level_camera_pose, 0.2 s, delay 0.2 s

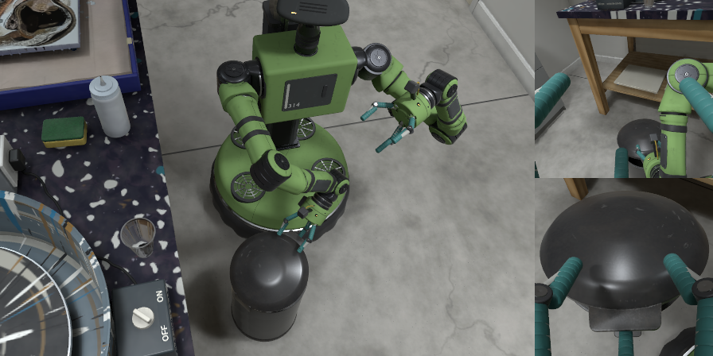R 154 1374 657, -54 62 -57, -84 -39 36, 82. L 318 925 724, -75 18 -63, -65 -36 67, 102. Camera 1825, 5 84 54, 100 -6 0
R539843414446562443416461536082 L580731431425518437435464567102

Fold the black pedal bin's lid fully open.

R529819404445569453417459537057
